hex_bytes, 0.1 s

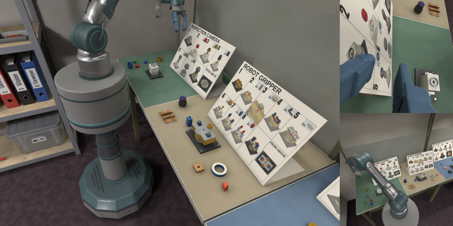R 47 462 1357, 10 74 -66, -97 -7 -23, 30. Base. Camera 706, 0 63 77, 100 0 0

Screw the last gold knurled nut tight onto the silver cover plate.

70582A83380989C723AA8800800800
